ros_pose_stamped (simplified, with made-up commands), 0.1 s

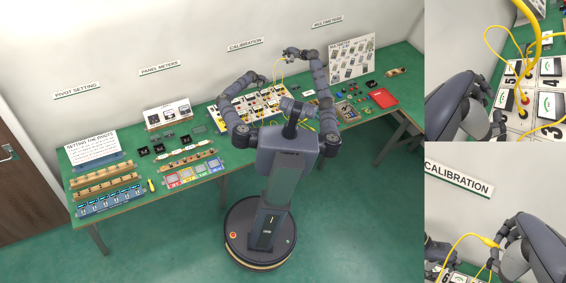R 742 -7 391, 12 43 -89, 85 43 32, 0, tips 18 36 106, 19 55 107, 6 45 63, -10 43 56, -22 41 51. L 726 98 141, -1 -21 -98, -92 39 -7, 12, tips 17 -28 107, 17 -66 108, 6 -44 74, -9 -41 66, -22 -40 58. Base. Camera -1039 290 1851, 59 5 -80, 11 -99 2
right_pose: {position: {x: 0.7421, y: -0.0072, z: 0.3905}, orientation: {x: -0.487, y: -0.843, z: -0.223, w: 0.055}}
right_gripper: {position: 0.0000}
right_thumb: {thumb_x: 0.0180, thumb_y: 0.0355, thumb_z: 0.1057}
right_index: {index_x: 0.0188, index_y: 0.0552, index_z: 0.1071}
right_middle: {middle_x: 0.0063, middle_y: 0.0450, middle_z: 0.0628}
right_ring: {ring_x: -0.0097, ring_y: 0.0430, ring_z: 0.0556}
right_little: {little_x: -0.0216, little_y: 0.0413, little_z: 0.0510}
left_pose: {position: {x: 0.7258, y: 0.0981, z: 0.1408}, orientation: {x: 0.544, y: -0.832, z: 0.085, w: 0.061}}
left_gripper: {position: 0.0117}
left_thumb: {thumb_x: 0.0175, thumb_y: -0.0281, thumb_z: 0.1066}
left_index: {index_x: 0.0174, index_y: -0.0660, index_z: 0.1077}
left_middle: {middle_x: 0.0060, middle_y: -0.0436, middle_z: 0.0740}
left_ring: {ring_x: -0.0095, ring_y: -0.0406, ring_z: 0.0658}
left_little: {little_x: -0.0218, little_y: -0.0400, little_z: 0.0582}
base: {forward: 0.0000, left: 0.0000, turn_left: 0.000}

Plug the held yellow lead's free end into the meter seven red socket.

right_pose: {position: {x: 0.7368, y: -0.0047, z: 0.3862}, orientation: {x: -0.486, y: -0.844, z: -0.218, w: 0.063}}
right_gripper: {position: 0.0001}
right_thumb: {thumb_x: 0.0210, thumb_y: 0.0548, thumb_z: 0.0955}
right_index: {index_x: 0.0237, index_y: 0.0355, index_z: 0.0908}
right_middle: {middle_x: 0.0063, middle_y: 0.0445, middle_z: 0.0634}
right_ring: {ring_x: -0.0098, ring_y: 0.0432, ring_z: 0.0552}
right_little: {little_x: -0.0209, little_y: 0.0405, little_z: 0.0518}
left_pose: {position: {x: 0.7228, y: 0.1070, z: 0.1845}, orientation: {x: 0.478, y: -0.873, z: 0.094, w: 0.030}}
left_gripper: {position: 0.0119}
left_thumb: {thumb_x: 0.0172, thumb_y: -0.0275, thumb_z: 0.1063}
left_index: {index_x: 0.0179, index_y: -0.0664, index_z: 0.1073}
left_middle: {middle_x: 0.0061, middle_y: -0.0434, middle_z: 0.0739}
left_ring: {ring_x: -0.0095, ring_y: -0.0406, ring_z: 0.0659}
left_little: {little_x: -0.0208, little_y: -0.0390, little_z: 0.0592}
base: {forward: -0.0001, left: 0.0000, turn_left: 0.000}
